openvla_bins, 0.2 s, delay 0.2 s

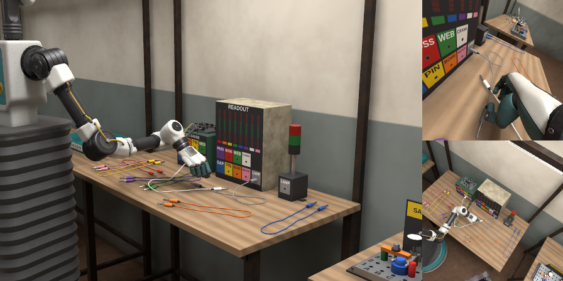R -33 149 1894, 22 90 37, 65 15 -75, 12, tips 17 28 106, 18 66 107, 7 44 74, -10 40 66, -21 39 60. Base. Camera 1435, 0 -98 -21

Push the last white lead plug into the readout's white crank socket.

117 125 135 111 78 125 32 128 128 128 128 128 128 128 128 128 128 128 128 128 128 128 128 128 128
